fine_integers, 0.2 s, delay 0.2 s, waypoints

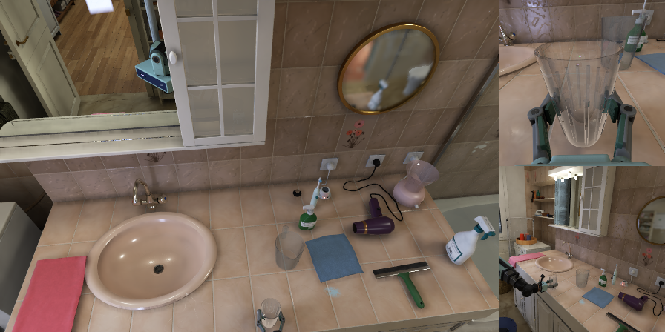R -17 -620 888, 69 -71 -10, -72 -70 1, 65. Base. Camera -192 -233 2132, 41 -55 -73, -80 -61 2
-1694,-61962,88836,18535,-7767,16646,6540,0,0,0

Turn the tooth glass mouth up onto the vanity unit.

-1705,-61950,88815,18523,-7775,16662,9555,28,10,-3
